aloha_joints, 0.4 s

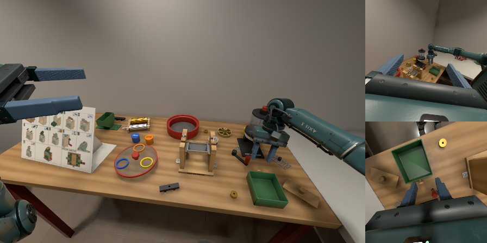R joints 74 34 -69 66 -97 103 -144, 537 -246 1010, -21 7 -97, 11 99 5, 46. L joints 32 37 36 137 -74 88 -5, 328 232 1353, 55 -83 -7, -83 -54 -12, 110. Torso joints 490. Base. Camera 117 12 1437, 82 11 -56, 14 -99 0
[0.554, 0.641, 0.636, 2.393, -1.297, 1.529, -0.081, 1.00, 1.284, 0.594, -1.212, 1.146, -1.697, 1.796, -2.515, 0.42, 0.490, 0.000, 0.000, 0.000]

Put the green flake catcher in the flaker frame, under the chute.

[0.554, 0.640, 0.636, 2.393, -1.297, 1.529, -0.082, 1.00, 1.249, 0.565, -1.276, 1.019, -1.772, 1.726, -2.723, 0.42, 0.490, 0.000, 0.000, 0.000]
